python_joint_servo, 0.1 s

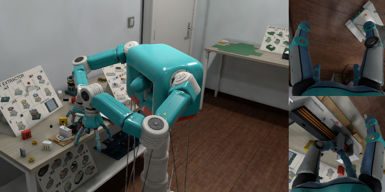R joints 62 41 -76 110 59 -96 52, 409 -190 72, 14 -25 -96, 88 48 0, 7, tips 0 -11 123, 76 0 122, 0 9 123, -75 0 122. L joints 61 51 -46 108 -99 106 -26, 438 224 218, 0 0 -100, 0 -100 0, 126, tips 0 73 123, 73 0 123, 0 -73 123, -73 0 123. Torso joints 494. Base. Camera 741 1259 912, -41 -81 -41, -90 44 4
right.servo_j([1.089, 0.712, -1.323, 1.912, 1.022, -1.683, 0.913])
right.gripper.move(0.007)
right.move_thumb(0.000, -0.011, 0.123)
right.move_index(0.076, 0.000, 0.122)
right.move_middle(0.000, 0.009, 0.123)
right.move_ring(-0.075, 0.000, 0.122)
left.servo_j([1.072, 0.883, -0.801, 1.881, -1.728, 1.851, -0.462])
left.gripper.move(0.126)
left.move_thumb(0.000, 0.073, 0.123)
left.move_index(0.073, 0.000, 0.123)
left.move_middle(0.000, -0.073, 0.123)
left.move_ring(-0.073, 0.000, 0.123)
torso.move(0.494)
base.move(0.000, 0.000, 0.000)

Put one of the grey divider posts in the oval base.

right.servo_j([1.084, 0.712, -1.317, 1.896, 1.033, -1.670, 0.895])
right.gripper.move(0.000)
right.move_thumb(0.000, 0.000, 0.116)
right.move_index(0.075, 0.000, 0.122)
right.move_middle(0.000, -0.006, 0.114)
base.move(0.000, 0.000, -0.001)
